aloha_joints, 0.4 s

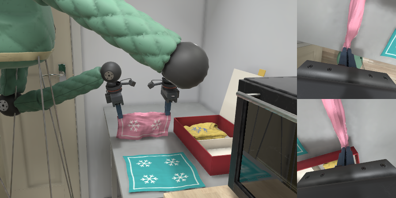R joints 57 28 -88 101 60 -74 -100, 653 32 120, 1 14 -99, 9 99 14, 2. L joints -15 1 -29 128 -19 -105 16, 431 49 119, 20 12 -97, -8 -99 -14, 2. Torso joints 938. Base. Camera 199 -1071 506, 30 92 -26, 95 -31 1
[-0.268, 0.016, -0.509, 2.230, -0.335, -1.839, 0.280, 0.02, 0.990, 0.488, -1.543, 1.764, 1.039, -1.291, -1.747, 0.02, 0.938, 0.000, 0.000, 0.000]

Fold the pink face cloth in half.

[-0.255, -0.009, -0.552, 2.179, -0.395, -1.859, 0.304, 0.03, 0.965, 0.538, -1.535, 1.781, 1.031, -1.229, -1.779, 0.03, 0.938, 0.000, 0.000, 0.000]
